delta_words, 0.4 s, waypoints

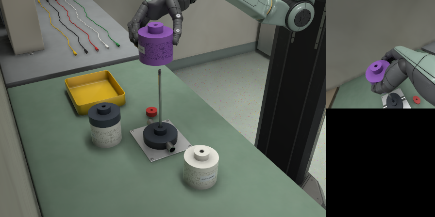R -20 368 866, -9 57 -81, -99 0 11, 78, tips 19 7 149, 27 104 150, 5 106 150, -16 101 146. Camera 1516, 0 56 83, 100 0 0

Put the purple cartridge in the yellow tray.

R left 94 down 63 away 95 cw 24 close 15t502530497i500483499m501490499r500496500
